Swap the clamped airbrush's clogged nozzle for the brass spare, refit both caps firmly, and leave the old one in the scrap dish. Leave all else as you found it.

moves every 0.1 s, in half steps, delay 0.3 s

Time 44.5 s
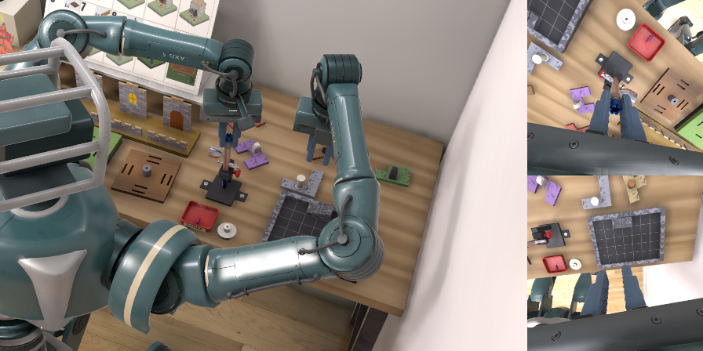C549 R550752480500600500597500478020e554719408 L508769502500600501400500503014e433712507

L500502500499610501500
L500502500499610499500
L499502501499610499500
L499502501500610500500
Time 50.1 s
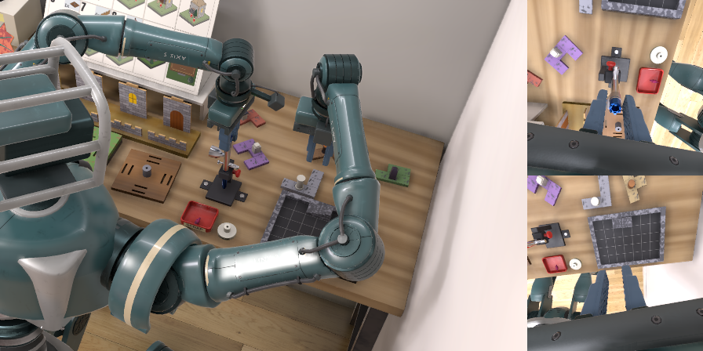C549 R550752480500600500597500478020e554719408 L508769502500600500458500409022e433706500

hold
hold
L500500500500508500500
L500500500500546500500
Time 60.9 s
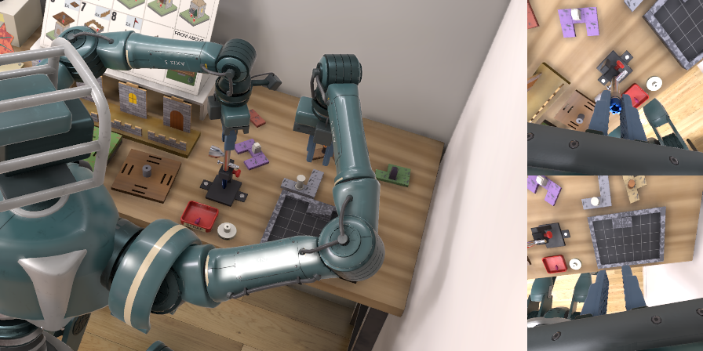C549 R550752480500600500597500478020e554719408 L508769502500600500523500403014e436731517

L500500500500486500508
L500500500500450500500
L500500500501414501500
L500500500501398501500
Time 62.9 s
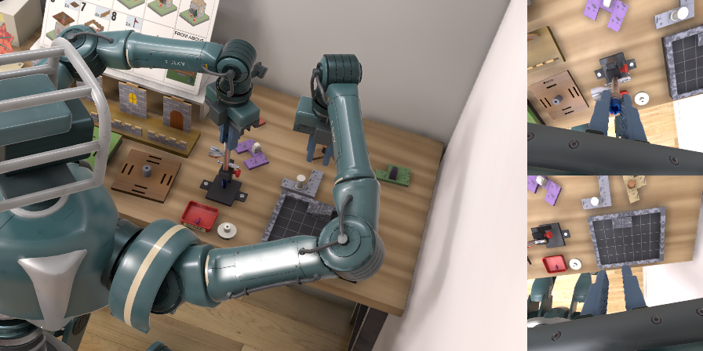C549 R550752480500600500597500478020e554719408 L508769502500600500563500422014e436730517

hold
hold
hold
L500496500
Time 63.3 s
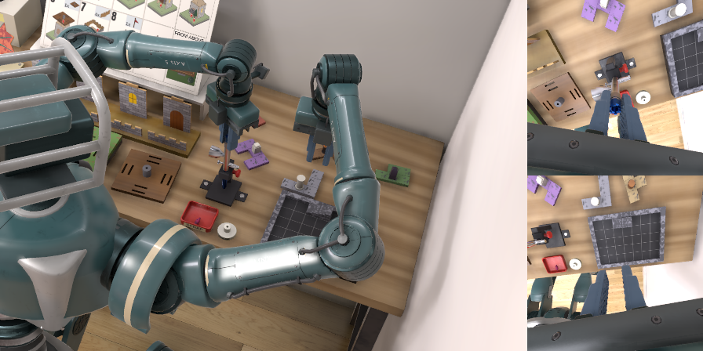C549 R550752480500600500597500478020e554719408 L508769502500600500561500421015e436730517

L500478500
L497456500e498472487
L487436502e488450484
L475426504e477446490
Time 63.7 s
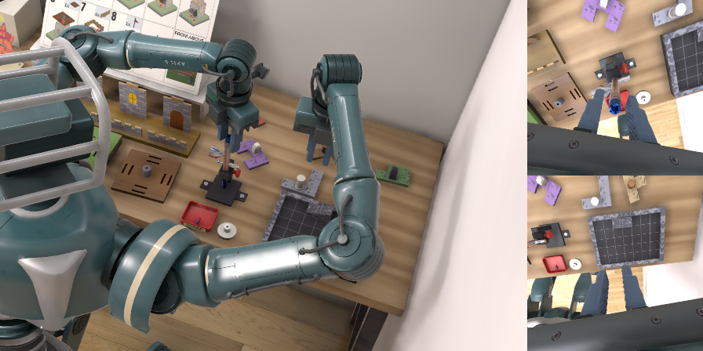C549 R550752480500600500597500478020e554719408 L508769502500600500561500421030e436730517

L451436507e457450509
L431456510e432456527
L430470512
L439476507
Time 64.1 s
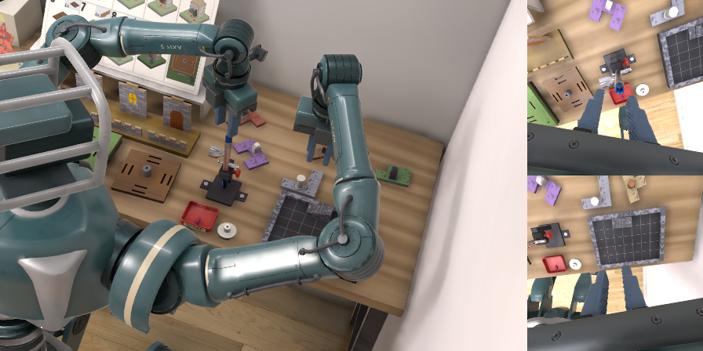C549 R550752480500600500597500478020e554719408 L506756503500600500561500421030e434721514

L456482503
L469486504
L485492502
L494498500
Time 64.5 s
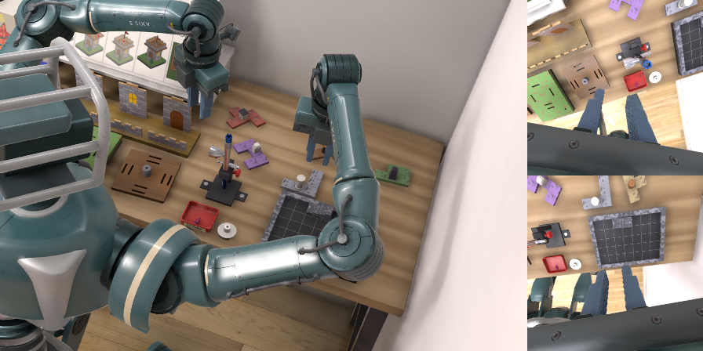C549 R550752480500600500597500478020e554719408 L491748505500600501561500421030e420714520

hold
hold
hold
hold
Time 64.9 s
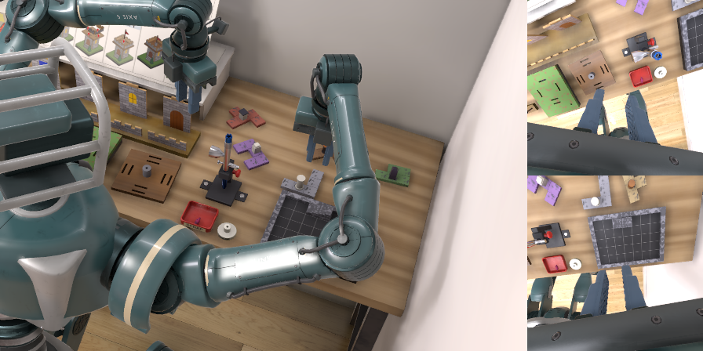C549 R550752480500600500597500478020e554719408 L487747505500600500561500421030e417713522

hold
hold
hold
hold
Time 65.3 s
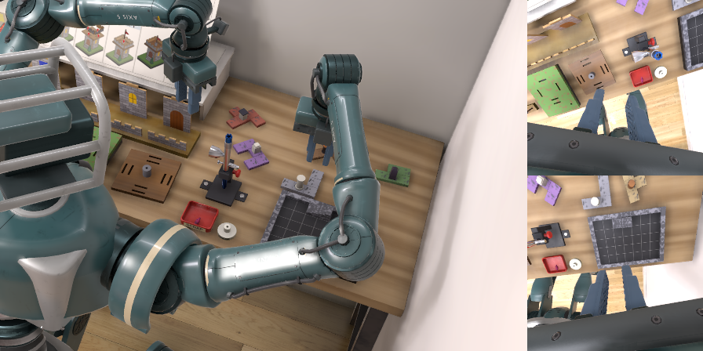C549 R550752480500600500597500478020e554719408 L487747505500600500561500421030e417713522

hold
hold
hold
hold
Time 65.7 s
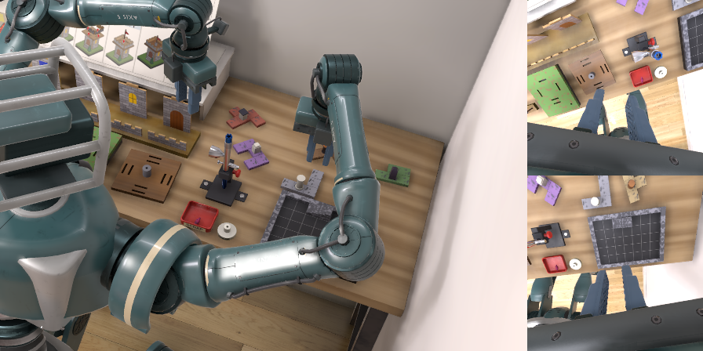C549 R550752480500600500597500478020e554719408 L487747505500600500561500421030e417713522

done
